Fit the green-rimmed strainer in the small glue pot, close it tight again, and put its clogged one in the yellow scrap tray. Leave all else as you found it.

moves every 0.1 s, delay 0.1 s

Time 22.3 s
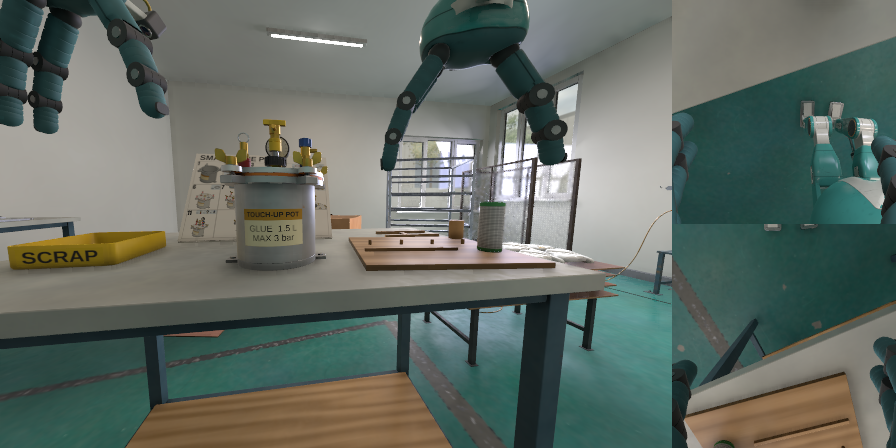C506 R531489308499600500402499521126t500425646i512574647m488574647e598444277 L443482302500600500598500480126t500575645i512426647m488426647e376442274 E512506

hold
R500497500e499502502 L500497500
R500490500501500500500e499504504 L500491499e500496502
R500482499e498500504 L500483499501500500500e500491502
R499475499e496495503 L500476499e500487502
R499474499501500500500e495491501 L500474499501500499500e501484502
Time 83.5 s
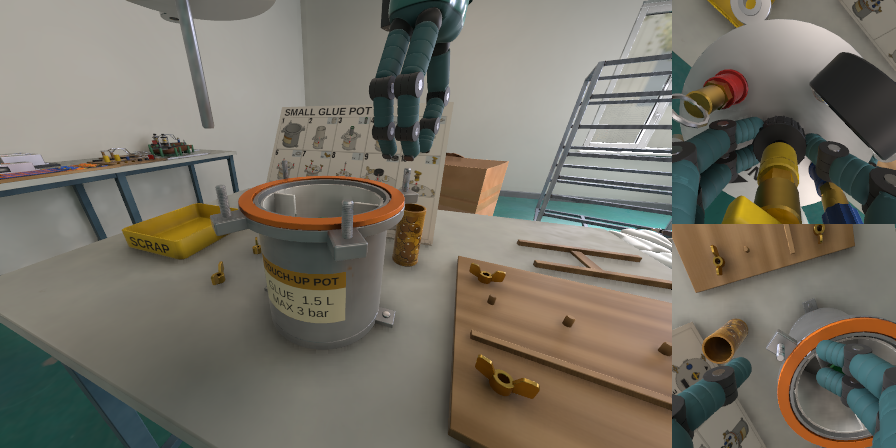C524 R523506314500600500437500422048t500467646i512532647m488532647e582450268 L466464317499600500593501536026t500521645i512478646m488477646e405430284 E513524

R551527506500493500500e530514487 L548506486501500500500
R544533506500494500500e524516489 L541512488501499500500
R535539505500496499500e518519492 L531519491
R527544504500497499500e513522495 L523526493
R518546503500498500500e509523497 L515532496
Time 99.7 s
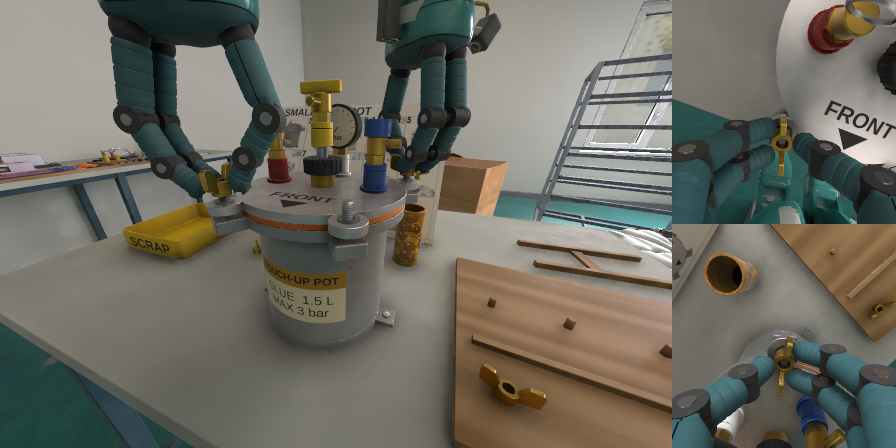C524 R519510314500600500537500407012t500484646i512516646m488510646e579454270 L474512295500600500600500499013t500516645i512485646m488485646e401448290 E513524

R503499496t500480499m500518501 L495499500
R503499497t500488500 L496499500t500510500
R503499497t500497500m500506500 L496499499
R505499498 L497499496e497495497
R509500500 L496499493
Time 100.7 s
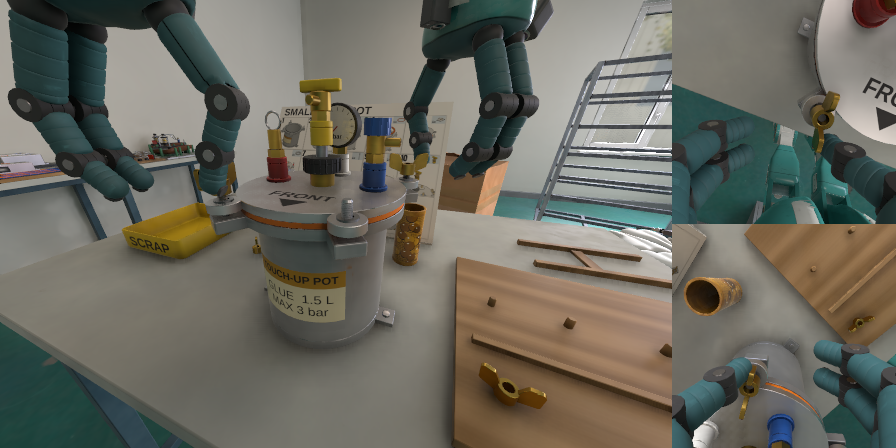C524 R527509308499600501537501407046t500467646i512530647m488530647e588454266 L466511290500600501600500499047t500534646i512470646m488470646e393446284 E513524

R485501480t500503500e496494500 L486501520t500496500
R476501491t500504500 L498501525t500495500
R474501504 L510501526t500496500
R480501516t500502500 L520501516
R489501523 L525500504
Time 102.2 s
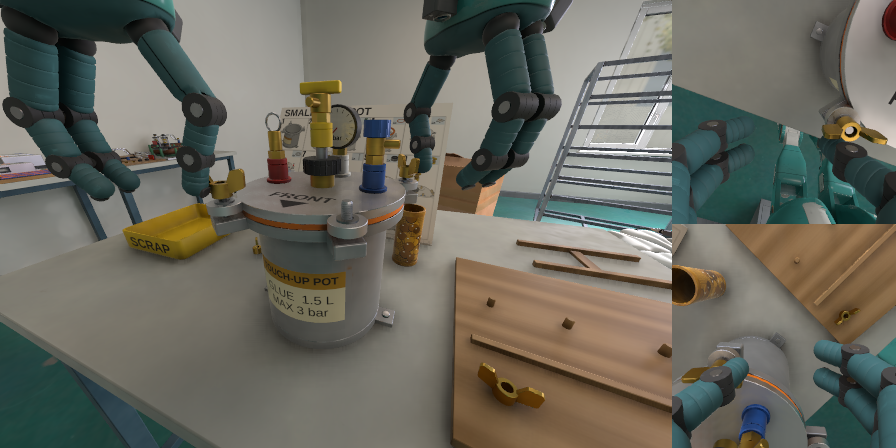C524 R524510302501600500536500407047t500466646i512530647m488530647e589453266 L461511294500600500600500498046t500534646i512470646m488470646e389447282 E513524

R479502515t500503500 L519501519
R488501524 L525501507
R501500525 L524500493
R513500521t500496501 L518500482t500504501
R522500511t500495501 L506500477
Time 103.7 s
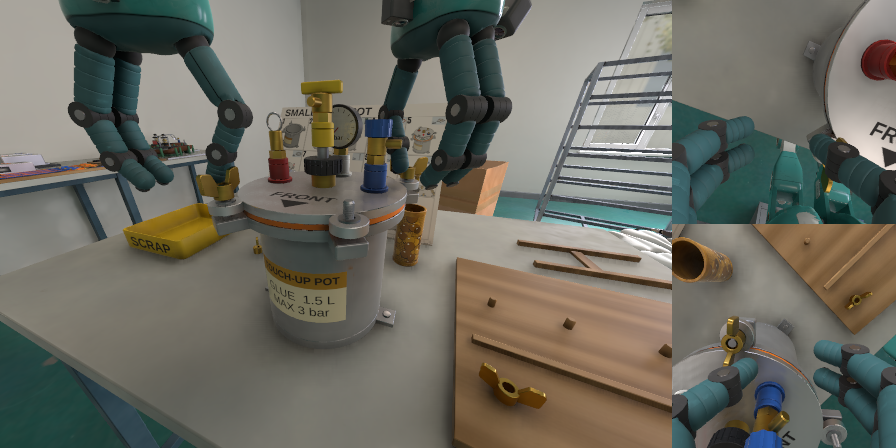C524 R518510306500600500536500407040t500473644i512530647m488530647e583453268 L466512300500600500600500498040t500527644i512470646m488470646e392448284 E513524

R513501521t500496502 L520501484t500504501
R522500511t500495502 L509500477
R526500500t500496501e519498491 L496500476t500505501
R522500487t500498500e522496489 L485500482t500503501
R512500477e520497489 L478501491
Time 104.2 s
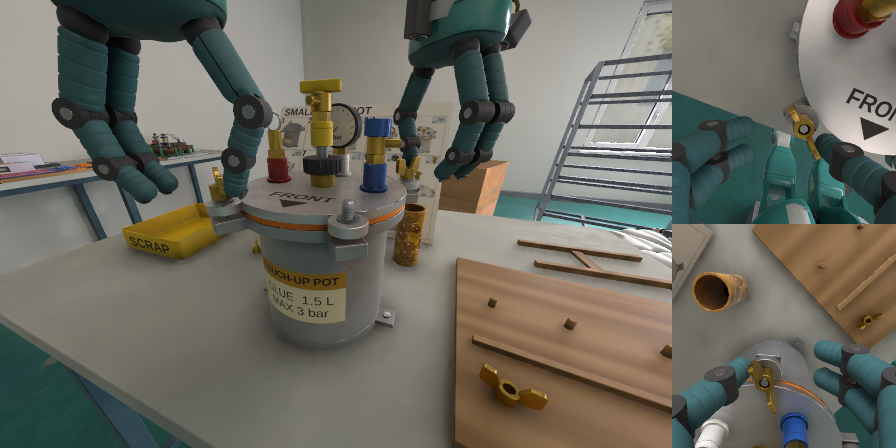C524 R526510311500600500537500407046t500467646i512530647m488530647e584455268 L470512291500600500600500499046t500533646i512470646m488470646e397447287 E513524

R499501475e511498494 L477501505
R487500479t500504499 L481500516t500497499
R478501489 L492500523t500495499
R474500501t500505499 L504500527t500494499
R478500514t500503500 L516500522
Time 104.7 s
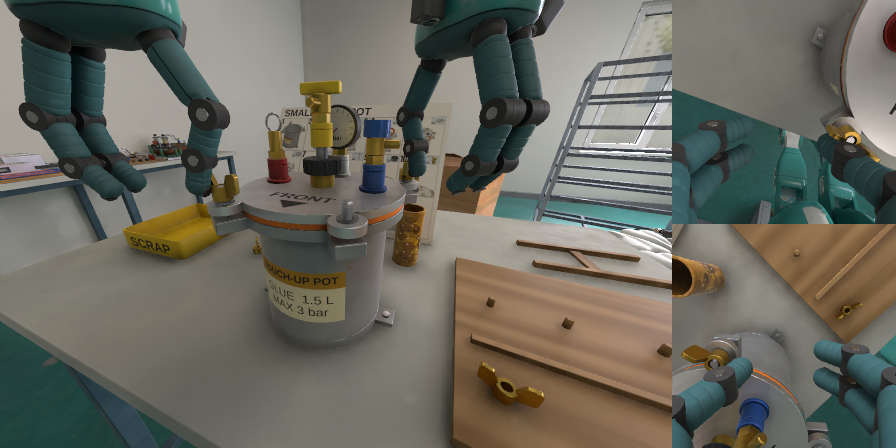C524 R522510302501600500536500407044t500469645i512530647m488530647e588453266 L462512296500600499600500498045t500532646i512470646m488470646e389448282 E513524

R487500523 L523500512t500499500e522498515
R500501525t500498501 L525500498
R512501522t500496501 L521500486t500504501
R522500512t500495501 L511500479t500505501
R526500501t500495501 L499500477t500505501
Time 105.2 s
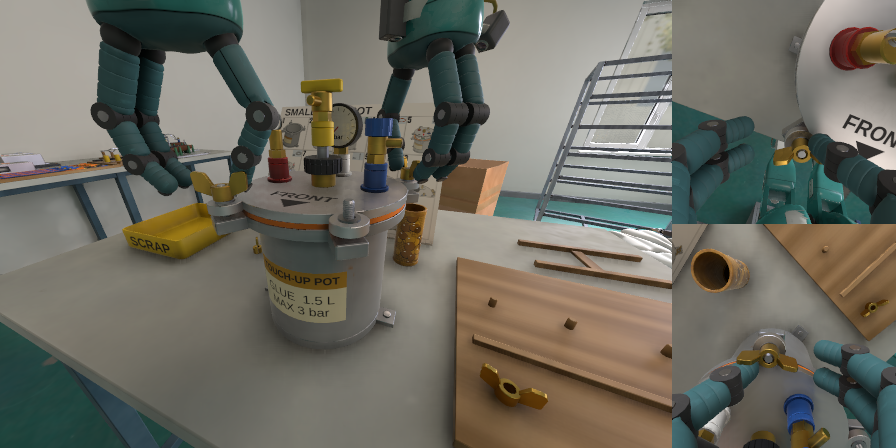C524 R520510312500600500537500407041t500472645i512530647m488530647e581455270 L471512296500600500600500499040t500528645i512470646m488470646e398447288 E513524

R521500490t500497501e520496490 L490500481t500504500
R513500484t500499500 L484500488
R504499483t500501500 L483500496
R499500485t500503499 L485501502t500497500
R496500488t500505499 L489500505t500495500
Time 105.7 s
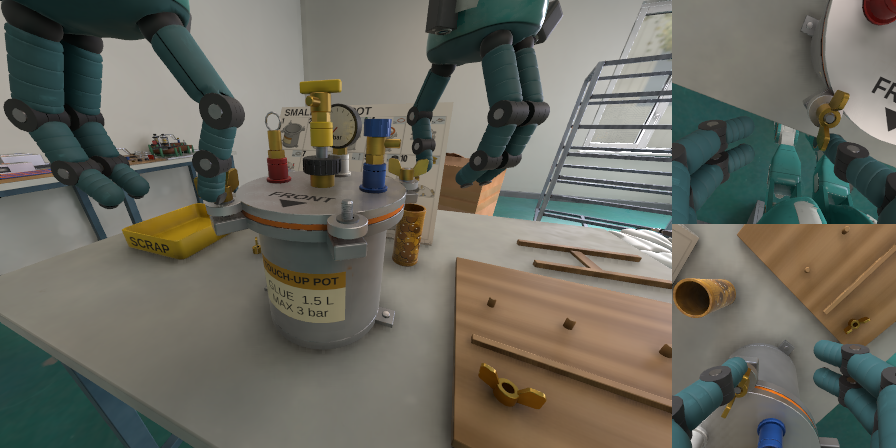C524 R528510307500600501536500407050t500463646i512530647m488530647e589454266 L465512290500600500600500499050t500537646i512470646m488470646e392447284 E513524

R494500490t500507499 L491500507t500493499
R492500492t500509499 L493501508t500491499
R491500493t500511498 L494500508t500489498
Rt500512498 L496500507t500487498
Rt500513498 Lt500486498
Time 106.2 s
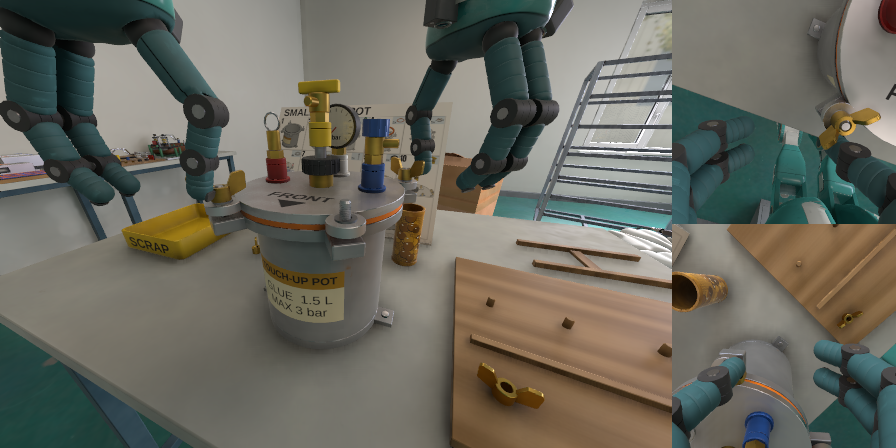C524 R526510304501600501535501406051t500462646i512530647m488530647e589454265 L462512292500600499600500497051t500538646i512470646m488470646e389447282 E513524

Rt500514497 Lt500485498
Rt500515497 Lt500485498
Rt500516497 Lt500484497
Rt500516497 Lt500483497
Rt500515497 Lt500483497
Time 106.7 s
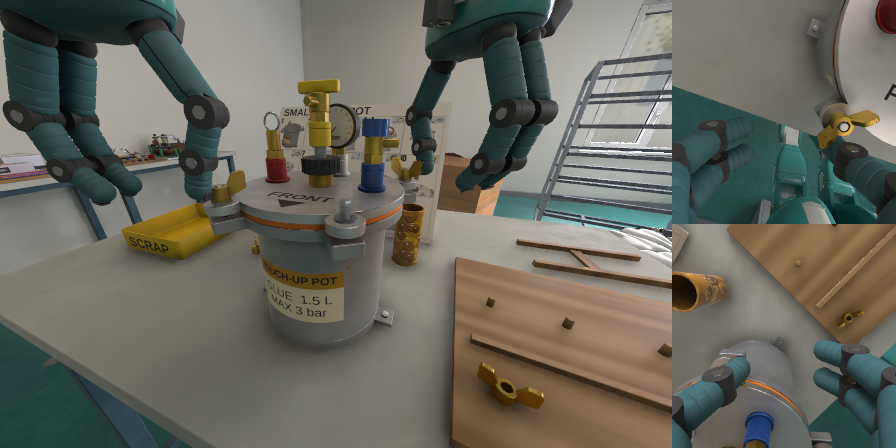C524 R526510304501600501535500406046t500467645i512530647m488530647e589454265 L463512292500600499600500497048t500536646i512470646m488470646e389447282 E513524

Lt500482496
hold
Rt500501501i500498500m500497500 Lt500489498i500502501m500502501
R502499507t500497502m500498500 L499500501t500494499i500501500m500501500
R507498512t500493503i500496500m500496500 L504498496t500492498i500504499m500504499
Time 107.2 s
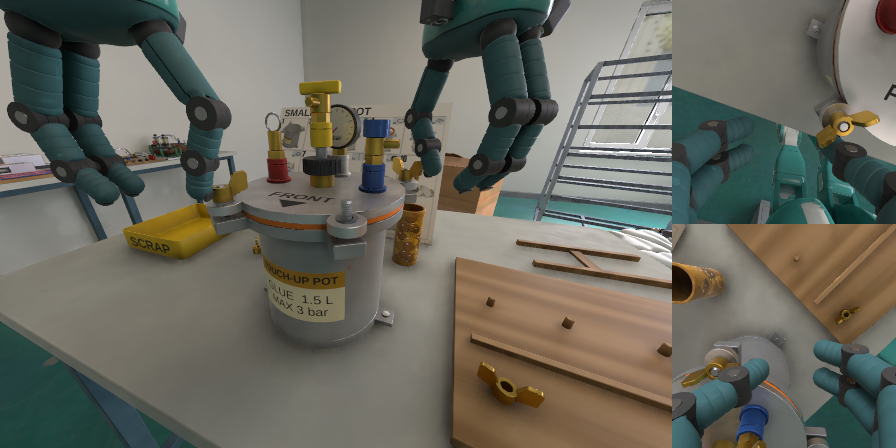C524 R525510303500600500536500407032t500480643i512529647m488529647e589454266 L463512292500600499600499497047t500535646i512471647m488471647e389447282 E513524

R507491511t500492502m500498500 L505491496t500488497i500507498m500507498
R503484505t500491502 L503482498t500488497i500508498m500509498
R501482499500502500500t500496500 L501477502t500489497i500509498m500509498
R501487495500505500500t500499500 L500476507500498500500t500491498i500508499m500508499e501488496
R503498490500512500500e506494495 L499481517500497500500t500506503i500495502m500495502
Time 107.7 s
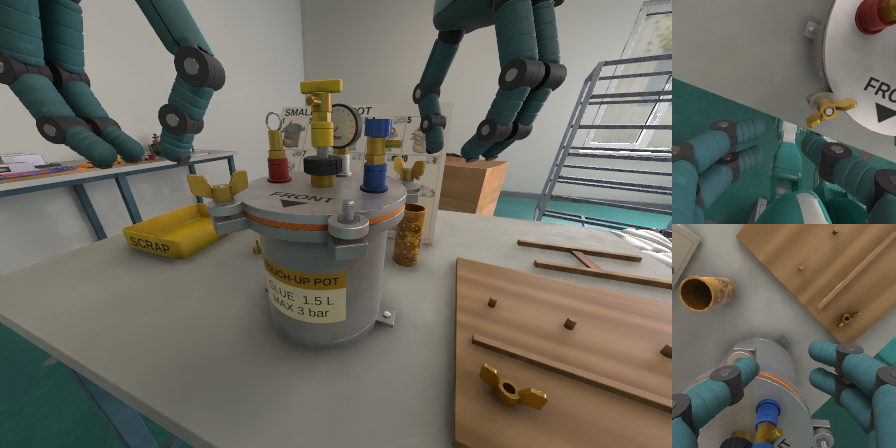C524 R527504305500600500534500406037t500472645i512526647m488526647e589451265 L465504291500600500600500499023t500520642i512480644m488480644e391445282 E513524

R506510484500520500500e511498493 L498487528500495500500
R508524477500529500500e517504491 L497496541500494500500t500509503
R510538470500537500500e520511490 L497505552500492500500
R511546467500541500500e521515489 L496515557500491500500
R512550466500542500500 L496524557501491500500
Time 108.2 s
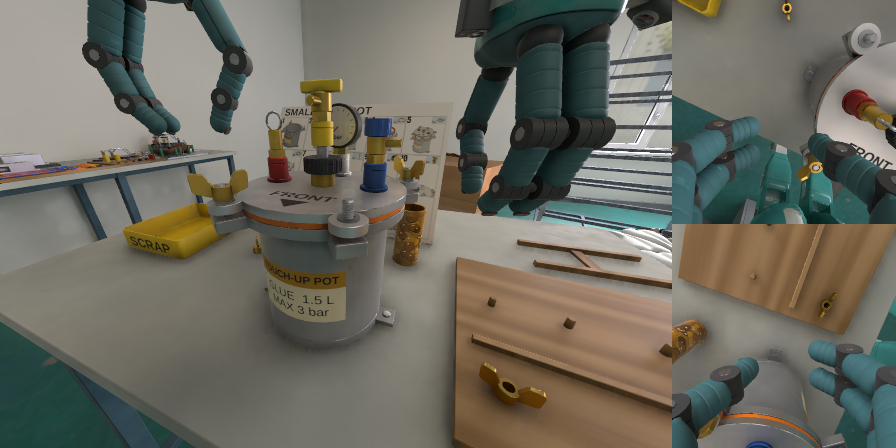C524 R531515294500600501486501401037t500472645i512526647m488526647e596452261 L463501311500600500599500511035t500527645i512474646m488475647e393444284 E513524

R510553470499538500500 L496536553501491500500
R508550476500531500500 L496543548501492500500
R505542484500520500500 L497550540501493500500
R502533492500510500500 L498556532501494500500
R500519498 L499558522
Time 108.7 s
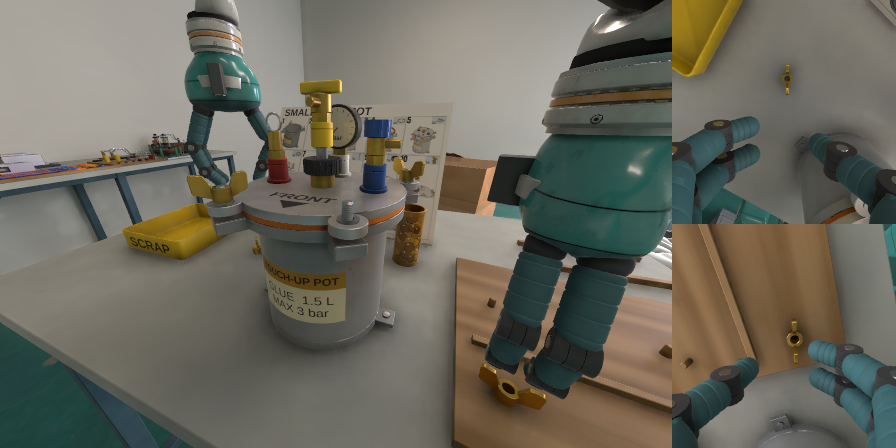C524 R536541281500600500436500423037t500472645i512526647m488526647e604464258 L460523336500600499597501525036t500527646i512474646m488474647e400455291 E513524

R500507500500501500500 L499556514501498499500
L500546507
L501535502
L501520500e504506502
hold
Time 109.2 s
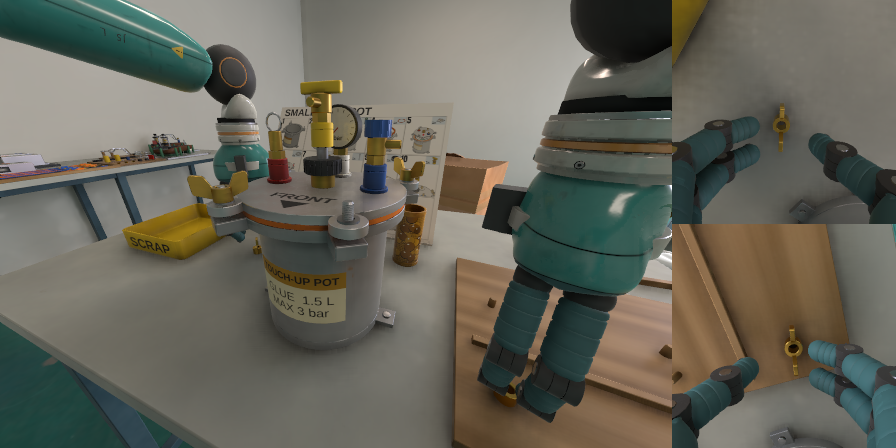C524 R536544281500600500435500424037t500472645i512526647m488526647e604468258 L460548341500600500596500527036t500527646i512474646m488474647e405469295 E513524

hold
hold
hold
hold
R500500496500497500500
R499500493500495500500
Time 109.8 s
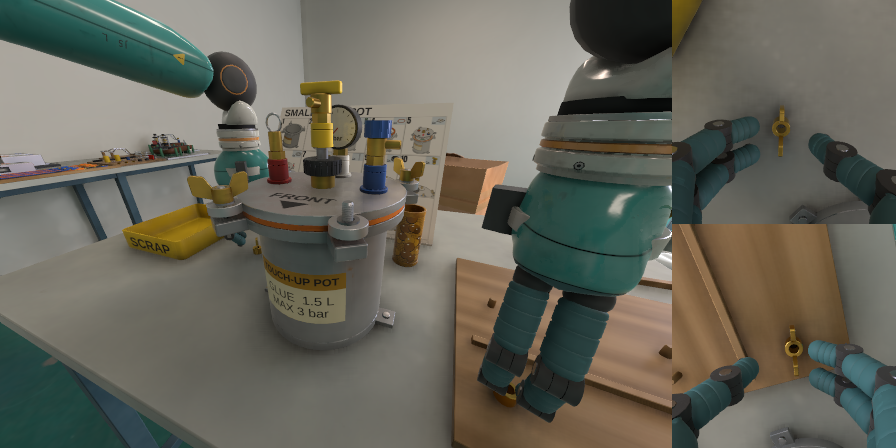C524 R536544281500600500435500424037t500472645i512526647m488526647e604468258 L459548341500600500596500528036t500527646i512474646m488474647e405469295 E513524

R499500494
hold
hold
hold
R500506500t500505500i500495500m500495500 L500507501500499500500t500495500i500505500m500505500
R500513500 L500513501
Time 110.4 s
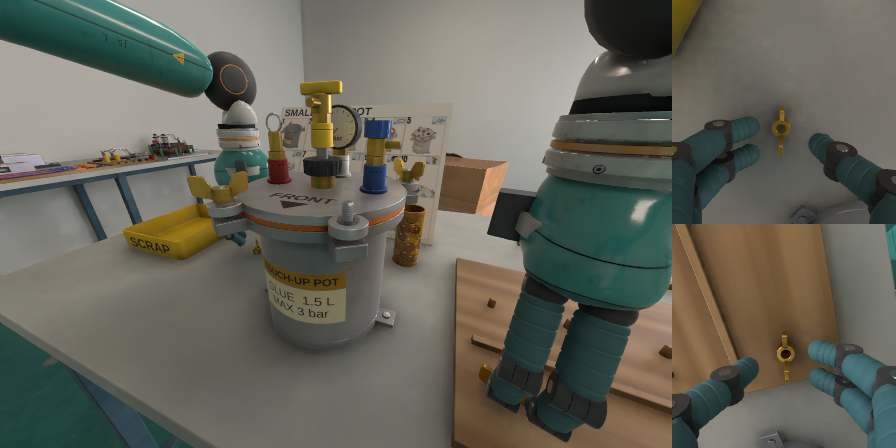C524 R535544279500600500438500421037t500472645i512526647m488526647e604468258 L459548341500600500596500528036t500527646i512474646m488474647e405468295 E513524

R500515500i500495500m500495500e499506502 L500515500t500495500m500505500
R500511500t500505500i500495500m500495500 L500511501500499500500t500495500i500505500m500505500
R500507500t500505500i500495500m500495500 L500508500t500495500i500505500m500505500
R499505500i500495500m500495500 L501505500t500495500m500505500
R499503500t500505500i500495500m500495500 Lt500495500i500505500m500505500
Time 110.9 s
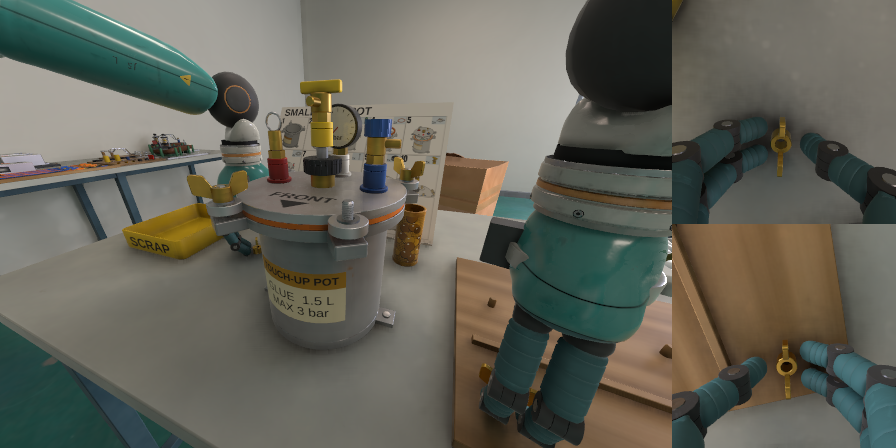C524 R536550279500600500438500421023t500480645i512519647m488520647e603470258 L459554342500600500596500529022t500520645i512481646m488481647e406472296 E513524

Rt500505500i500495500m500495500 L500502500t500495500i500505500m500505500
Ri500495500m500495500 Lt500495500m500505500
R501501501t500505500i500495500m500495500 Lt500495500i500505500m500505500
R501501501500500500500t500505500i500495500m500494500 Lt500495500i500505500m500505500
Rt500505500i500495500 Lt500500499i500505500m500501500
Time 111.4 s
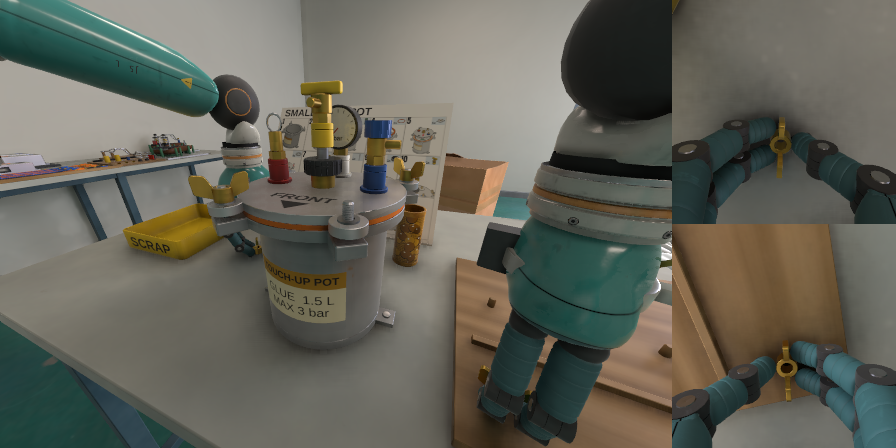C524 R535551279500600500439500421011t500486645i512512647m488516647e603471259 L459555342500600500596500529010t500514646i512486646m488487647e406472296 E513524

Rt500503500i500495500m500493499 Lt500499500i500501500
Rt500499500i500494500m500497499 Lt500494497i500503498m500505498
Rt500504498i500497498m500495498 Lt500488495i500505497m500508497
Rt500509496i500495497m500492497 Lt500485494i500508496m500510496
Rt500514494i500491495m500489496 Li500508497m500510496
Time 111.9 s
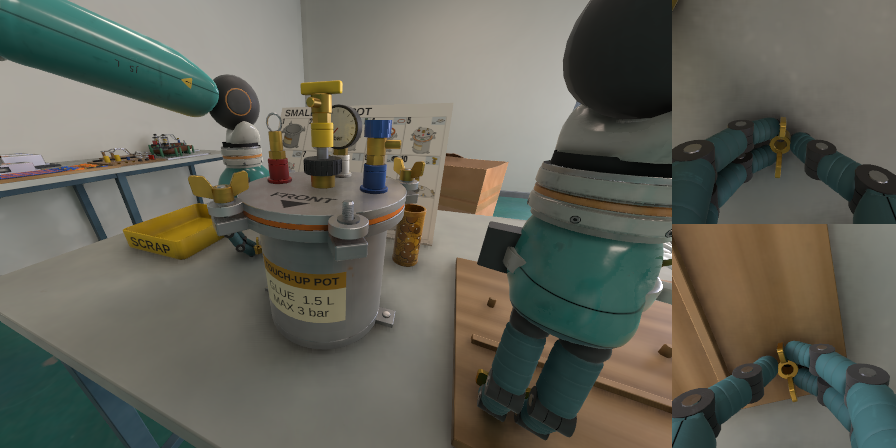C524 R535551279500600500439500421007t500487646i512509648m488514647e603471259 L460555342500600500596500529006t500512645i512489646m488488646e406472296 E513524

Rt500514494i500491496m500488496 Lt500488495i500508497
R501500501 L500500500
R501492501i500491496 L500491500m500511496
R499482502m500488495 L500480500
R492472502 L501465500
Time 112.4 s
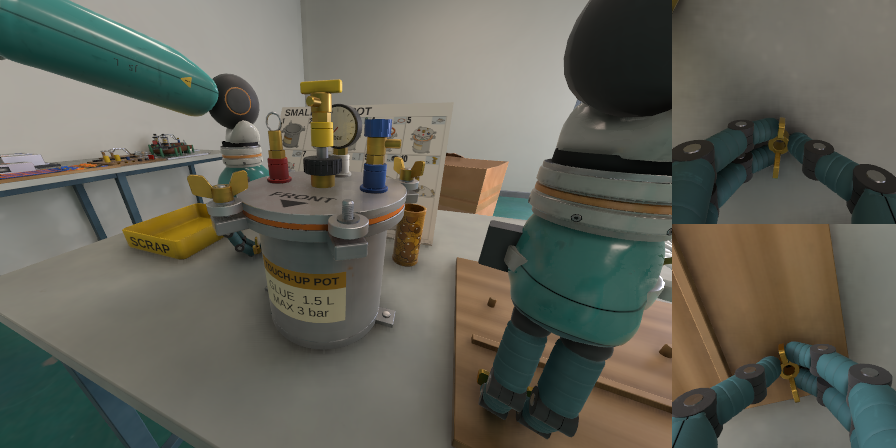C524 R535549279500600500439500421004t500490645i512508646m488514647e604470258 L459553342500600500596500529005t500511645i512489646m488488646e406471296 E513524

R485466502 L502455498500499501500
R477459504500501500500 L504445497500498501500
R471454506 L508441494499497500500
R468451507500502500500e473471513 L514441491499495500500
R466451506e470470512 L519446487500493500500
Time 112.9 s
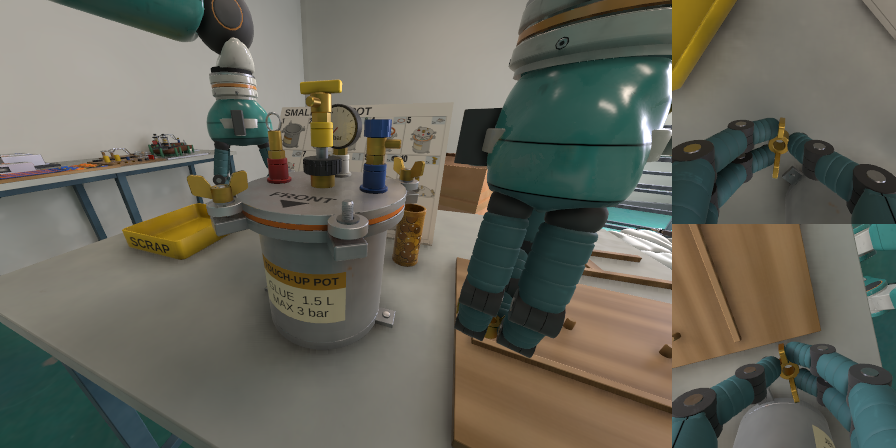C524 R526530281500600500438500422004t500490645i512508646m488513647e597460262 L462528341500600500595500532005t500511645i512489646m488488646e404460294 E513524

R466453506500501500500e468473511 L524456485500492500500
R466457506500501500500e468476509 L527466484499491501500
R470466506500502500500 L527479483499490501500
R474475505 L524489485500491500500
R480489504 L517503489500494500500
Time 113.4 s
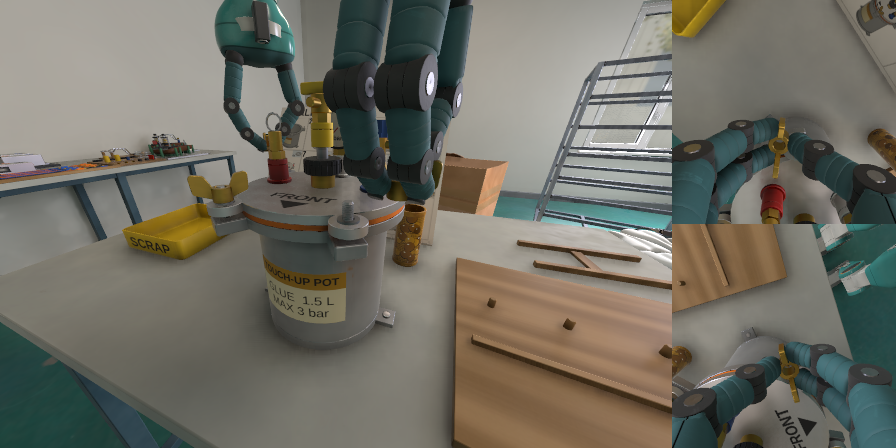C524 R508506284500600500436500423004t500490645i512508646m488513647e581446267 L475507333500600500589500547005t500511645i512489646m488488646e411449295 E513524

R485498503 L510509495500497500500
R492508502 L504508498
R497514501
R500511500
R500504500
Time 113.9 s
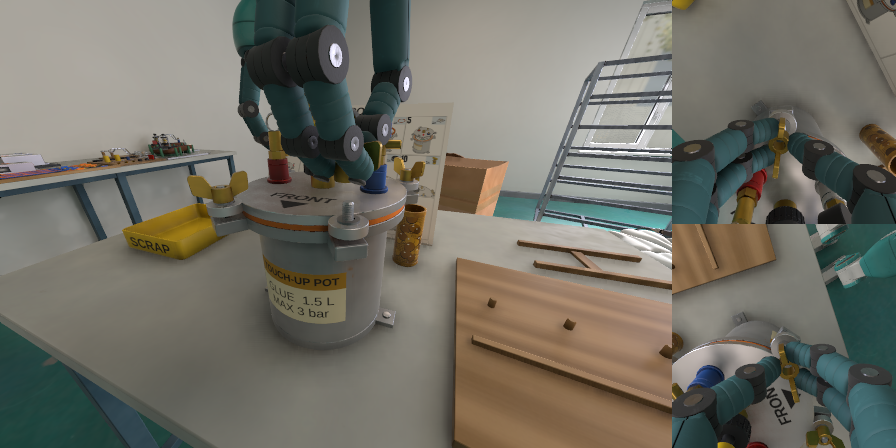C524 R501506285500600500435500424004t500490645i512508646m488513647e574446270 L480509330500600500586500552005t500511645i512489646m488488646e414450296 E513524

hold
hold
L500501500
R501502500 L501502501
R502504500 L501503501500499500500
R502505500 L500504500
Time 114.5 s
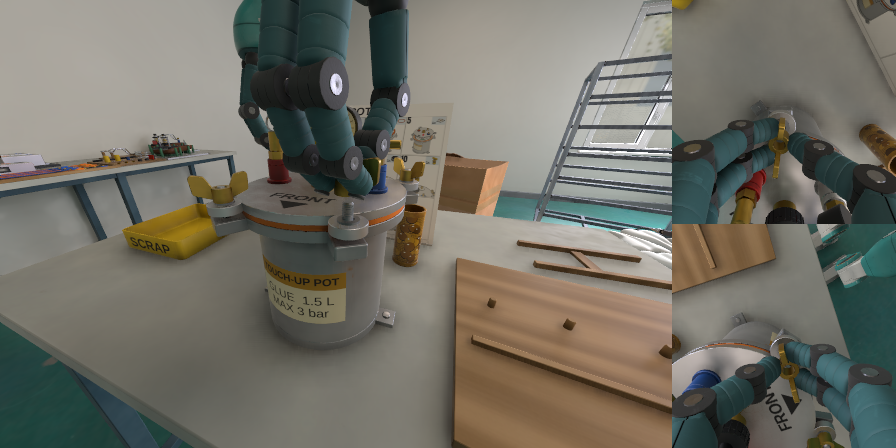C524 R501508285500600500435500424004t500490645i512508646m488513647e574447270 L480509330500600500586500552005t500511645i512489646m488488646e414450296 E513524

R501505500 L500505500
R500505500 L500505500
R500505500 L500505500
L500504500
L500504500
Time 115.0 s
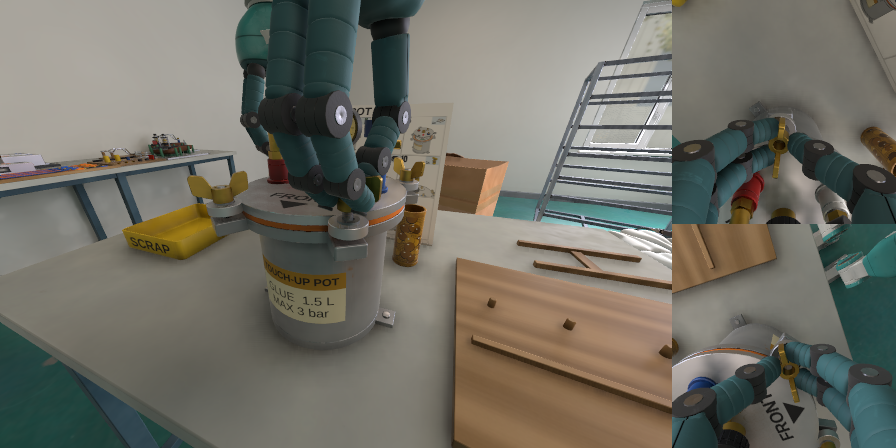C524 R502510285500600500435500424004t500490645i512508646m488513647e575448270 L480512330500600500585500552005t500511645i512489646m488488646e414451296 E513524

hold
hold
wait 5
R500500500500501500500t500506497i500495498m500494498 L500500499500501500500t500494498i500504499m500506498
R500500500500502500500t500501500i500499500m500499500 Lt500501500i500501500m500501500
R499500499500501500500t500498500i500502500m500501500 Lt500501500i500498500m500498500
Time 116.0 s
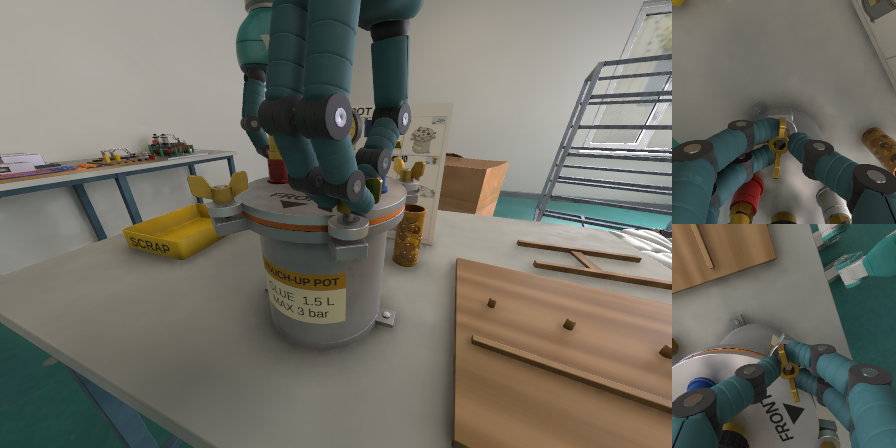C524 R502510285500600500435500424004t500490645i512508646m488514647e575449270 L480512330500600500585500552005t500511645i512489646m488488646e414451296 E513524

R499500498500499500500t500497500i500503500m500503500 L499500499t500502500i500497500m500497500
R498499498t500497500i500504500m500504500 L498499498t500503500i500496500m500496500
R497499497t500492500i500510500m500508500 L497499498500499500500t500509499i500491500m500492500
R497499497t500482499i500517500m500515499 L496499498t500519499i500483500m500485500
R497499497t500479498i500517500 L496499498t500519499i500485500
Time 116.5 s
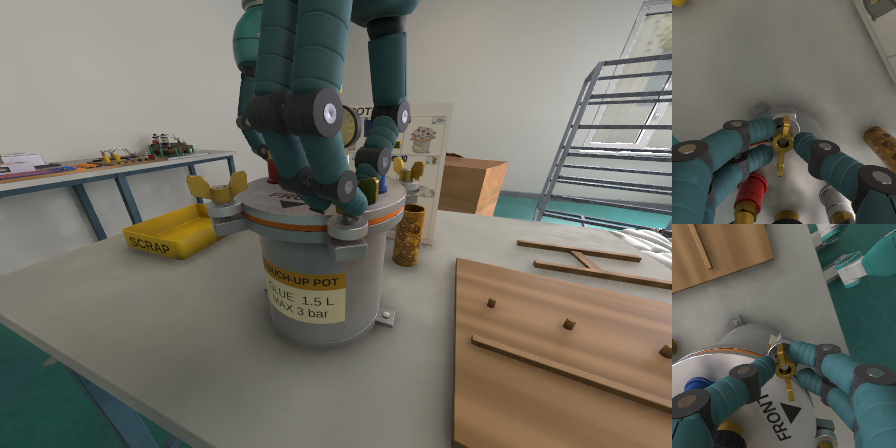C524 R501510284500600500435500424014t500484646i512513647m488518647e574448270 L479512329500600500585500552015t500517646i512485646m488484647e413451296 E513524

R497498497t500487499m500508499 L497498498t500511500e496495498
R497498497t500496500m500503500e497495500 L497498497t500502500
R500499495t500502501 L499499495
R503499493500500500500 L501499491m500499500
R505500487 L500500486
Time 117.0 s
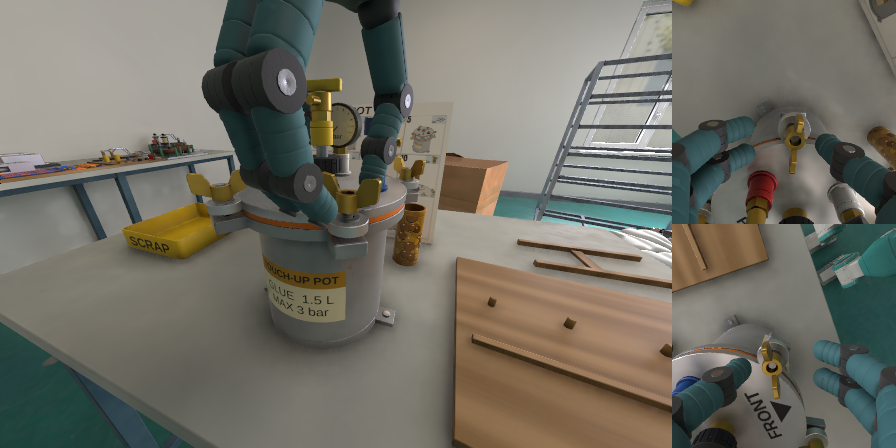C524 R500509282500600500435500424045t500467645i512530647m488530646e573446270 L478511328500600500585500552044t500532645i512470646m488471647e411449295 E513524

R503500483 L496500483
R494500481 L488500484
R484500483 L480501489
R477500491 L476501499
R475501502t500504499 L477501510
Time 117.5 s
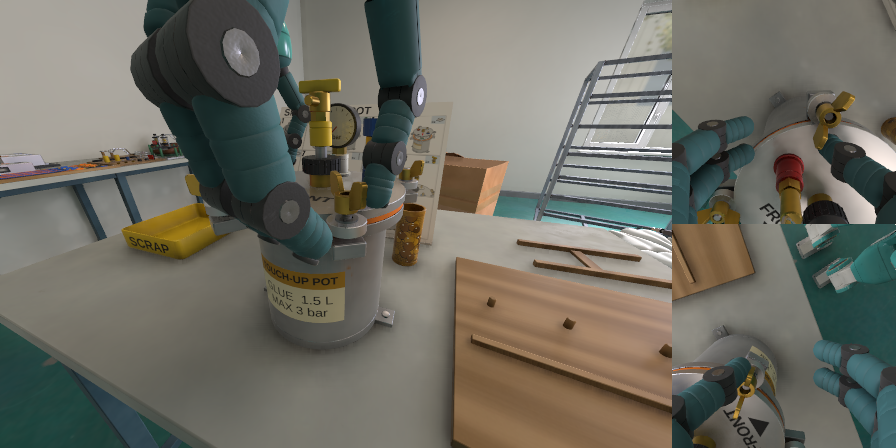C524 R498509274500600500435500424047t500466646i512530647m488530647e572446270 L474511320500600500585500552047t500534646i512470646m488470647e405449292 E513524

R481501514 L486501521t500496500
R489500523t500504499 L497500526t500496500
R502500526e500501500 L510501524
R514501523 L521501517
R523501512 L525501504t500503501
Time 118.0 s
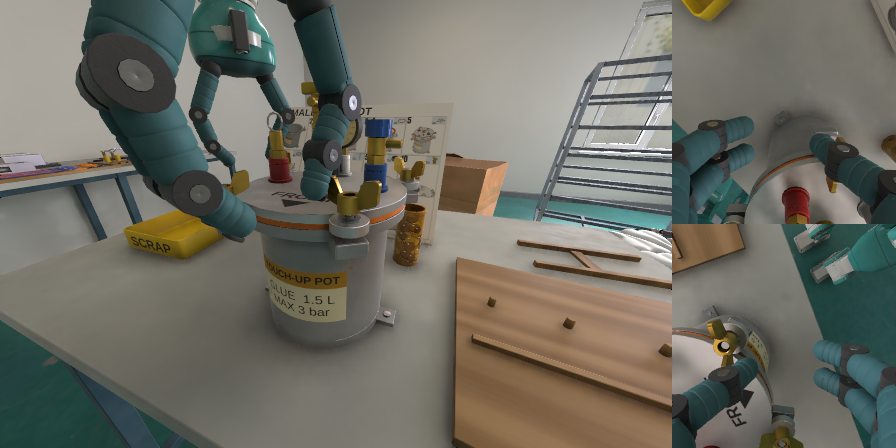C524 R491509281500600500435500424040t500473644i512530647m488530647e565447272 L469511329500600500585500552040t500527645i512470646m488470647e405450293 E513524

R526501501t500496501 L524501491t500504501
R522500488t500494502 L516500481t500505501
R514500479t500494502 L505500475t500505500
R500500475 L491500477
R488500478 L480500484
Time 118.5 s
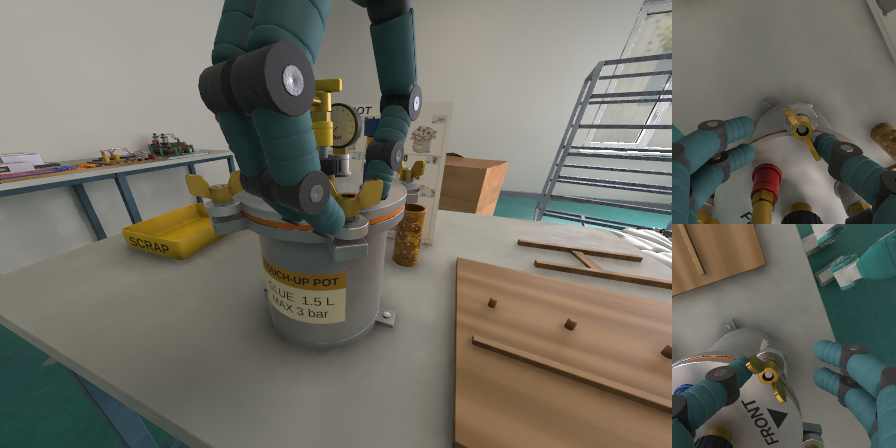C524 R501509279500600500435500424046t500467646i512530647m488530647e575447269 L478512324500600500585500552045t500533646i512470646m488470647e409450294 E513524

R479500488 L476500498t500498500
R475501499t500503499e476497505 L477500510t500496499e485498492
R479501512t500505499 L485500520t500494499
R486500521 L493500528t500494499
R498500526t500504499 L508502525
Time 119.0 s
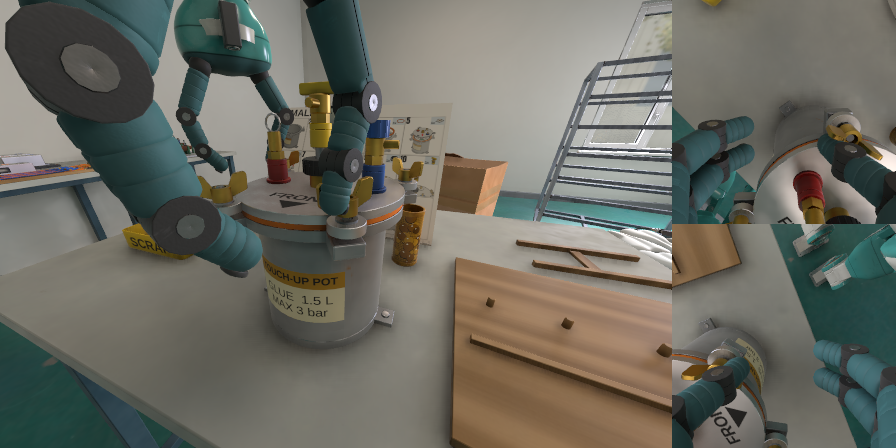C524 R492510275500600500435500424046t500467646i512530647m488530647e566446272 L468511324500600500586500552045t500532645i512470646m488470647e402449291 E513524

R510501525 L519502519
R521501516 L525501506
R526501505t500497500 L525500493t500504501
R524501492t500495501 L518500482t500505501
R518500482t500494501 L507500476t500505501
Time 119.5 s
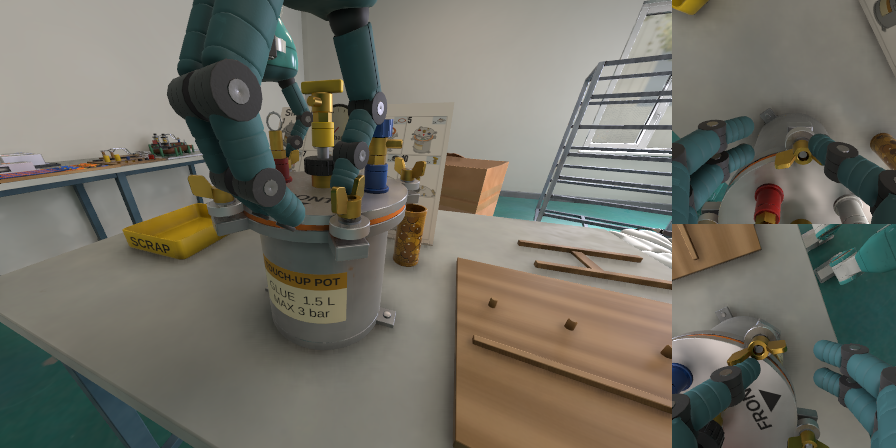C524 R497510283500600500435500424039t500474644i512530647m488530647e571448271 L476512329500600500585500553040t500527645i512470646m488470647e410451295 E513524

R505500476t500496501e506494496 L493499477t500503501
R492500477e493493500 L482499483
R481500485 L476500495
R476501496t500503500 L476502507t500496500
R477500509t500504499 L484501518t500495499
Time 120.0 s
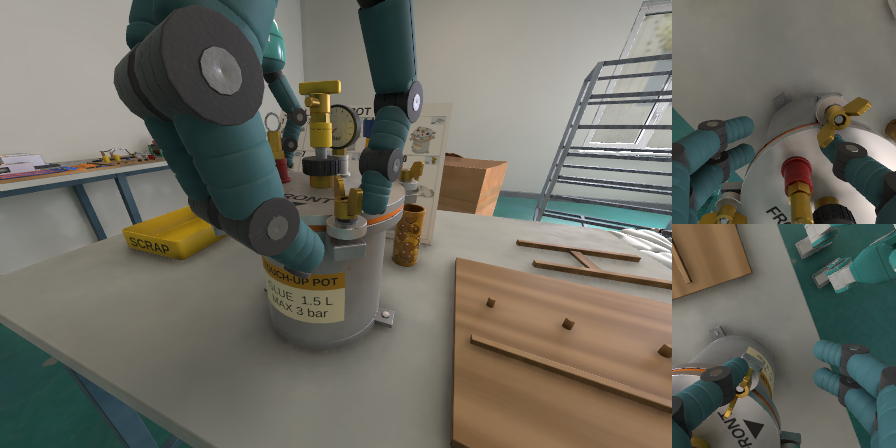C524 R497510274500600500435500424048t500465646i512530647m488530647e571446270 L472512320500600500585500552048t500536646i512470646m488470647e403450292 E513524

R483500519t500505499 L492501527t500495499
R495500525t500505499 L506501526t500496499e515500507
R507501526 L517501521
R519501519 L525500508t500502500
R525501508t500497501 L526500495t500504501
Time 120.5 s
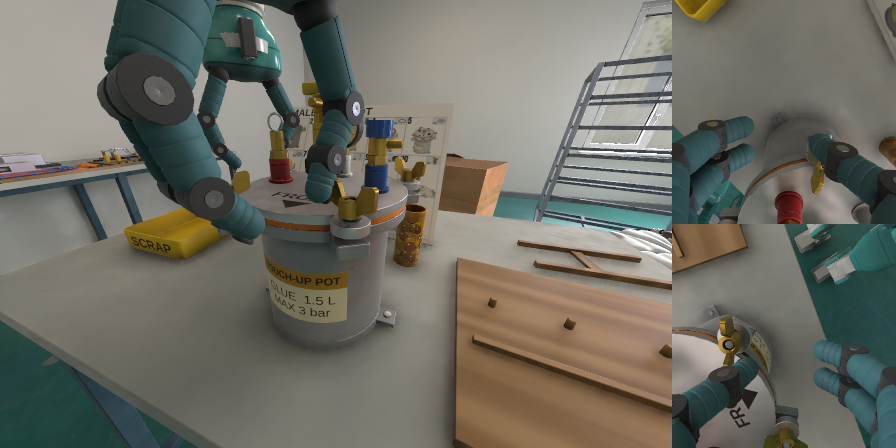C524 R492510282500600500435500424040t500473644i512530647m488530647e566447272 L471512330500600500585500552039t500527645i512470646m488470647e407450293 E513524

R525500495t500495501 L519500484t500505501
R519500484t500494502 L509500477t500505501
R508500477t500495501e509494496 L495499476
R496500476e497493499 L484499481
R484500483e485495503 L477500493
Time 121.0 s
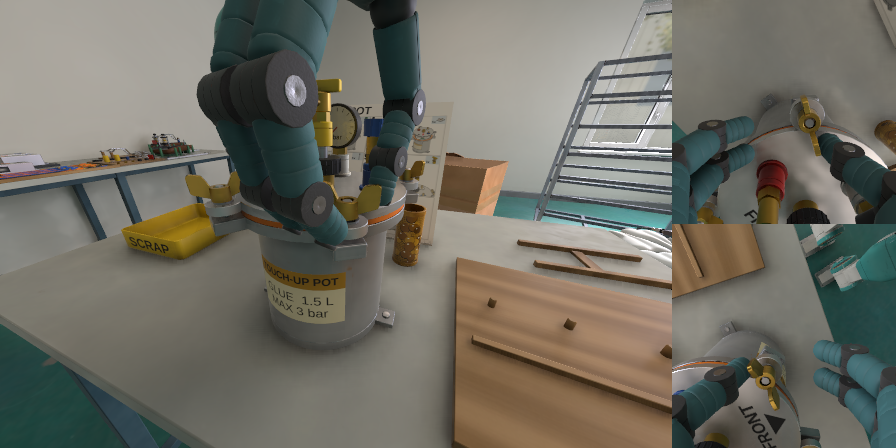C524 R501510278500600500435500424046t500467646i512530647m488530647e574447270 L477512322500600500585500552047t500534646i512470646m488470647e408449294 E513524

R476500492t500503500 L475501506t500497499
R476501505 L482501518t500495499
R481500516t500505499 L491500526t500494499
R491500524t500505499 L504500526
R503501527t500503499 L516501521t500499500
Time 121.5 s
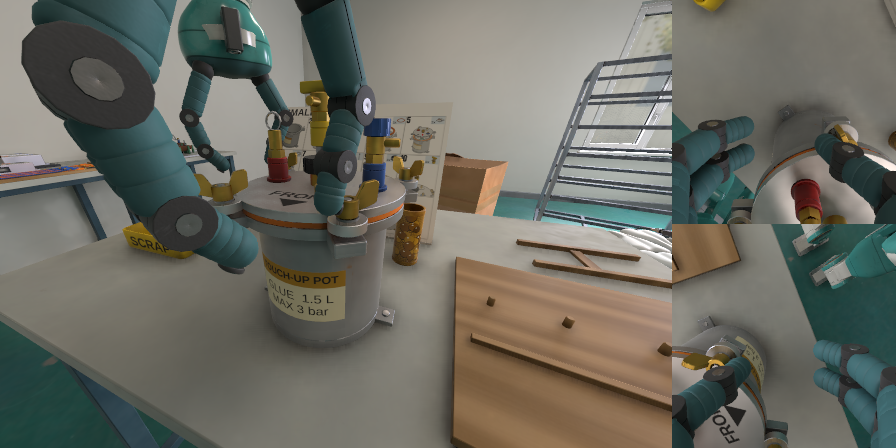C524 R491510276500600500435500424045t500468646i512530647m488530647e565446272 L468512326500600500586500552043t500530645i512470646m488470647e402450292 E513524

R516501521 L524502510t500502501
R524501512t500498500 L526501498t500504501e519497506
R525500498t500496501 L520500485t500505501
R521500487t500495501 L510499477t500505501
R512500481t500495501 L499501477
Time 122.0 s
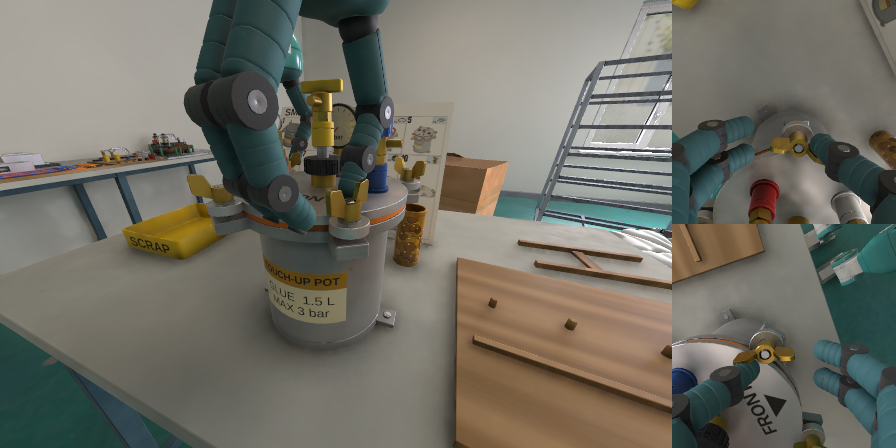C524 R498510283500600500435500424040t500473645i512530647m488530647e572448270 L477512328500600500585500553042t500529645i512470646m488470647e411450295 E513524

R502500480t500497501 L491500483t500501500
R494500483t500499500 L486500490
R490500488t500501500 L485500496t500497499
R490500493t500503500e490495502 L487500500
R490500495t500505499 L490500502t500494499
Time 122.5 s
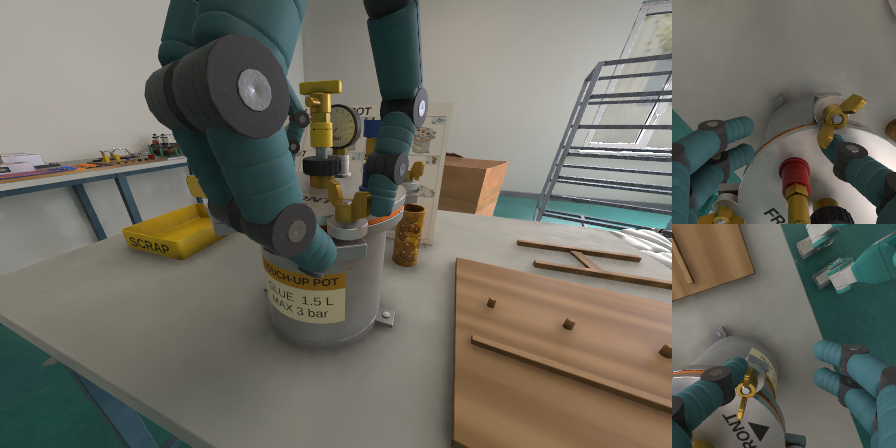C524 R499510275500600500435500424049t500464646i512530647m488530647e573447270 L473512320500600500585500552049t500536646i512470646m488470647e404449292 E513524

R491500498t500506499 L491500504500500500500t500492499
R491499499t500508499 L492500505t500491499
Rt500509499 L493500505t500490499
Rt500510498 Lt500489498
Rt500511498 Lt500488498
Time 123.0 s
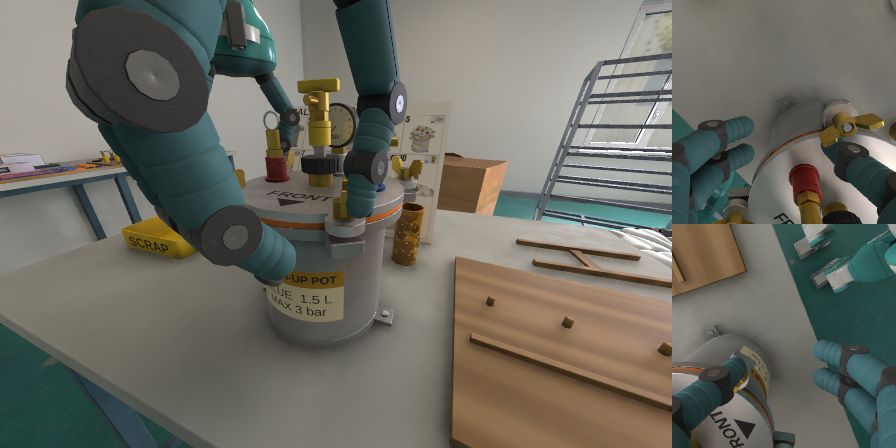C524 R496510273500600500435500424050t500463646i512530647m488530647e569445271 L470512321501600500586500551049t500536646i512470646m488470647e402450291 E513524

Rt500512498 L494500503t500488498
Rt500513498 Lt500487498
Rt500514498 Lt500486498
Rt500514497
Rt500514497 Lt500486497
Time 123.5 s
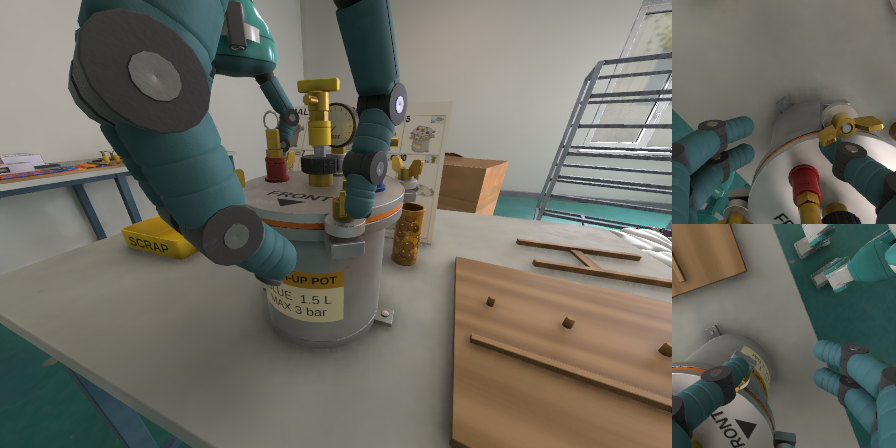C524 R496510274500600500434500425048t500465646i512530647m488530647e569445271 L471512321501600500586500551048t500535646i512470646m488470647e402450291 E513524

Lt500485497
Rt500513497
Lt500485496
hold
R494499500t500512497 Lt500486496
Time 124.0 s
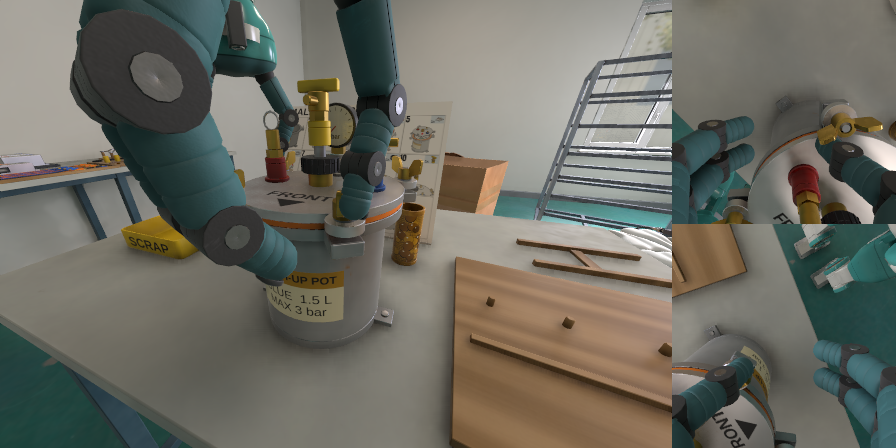C524 R496510274500600500434500425044t500469645i512530647m488530647e569445271 L471512321501600500586500551045t500532646i512470646m488470647e402450291 E513524

hold
hold
R502498502t500509498i500502500m500502500 L500499500t500492498i500497501m500496500
R508496504 L506497498t500500499i500490500m500490500
R507490503t500505498 L506489499t500505500
